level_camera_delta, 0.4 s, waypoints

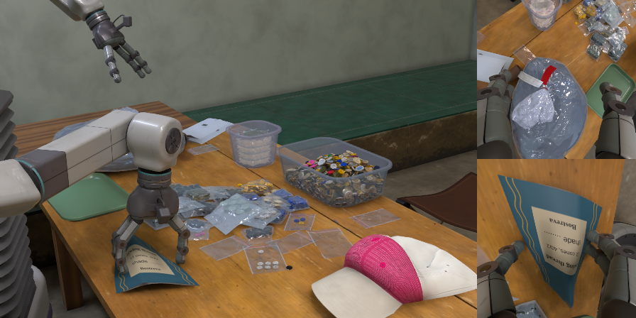R -186 566 1023, -13 99 -5, -90 -14 -41, 92, tips 0 -58 145, 12 52 147, -12 51 146. L -298 350 1633, 49 84 -26, -32 -10 -94, 126, tips 0 76 145, 12 -74 147, -12 -74 147. Camera 590, -1 34 94, 100 4 0

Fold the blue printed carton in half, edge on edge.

R499504499499500501470t500513500i500481500m500481500 L500500500500500500500t500499500i500500500m500499500
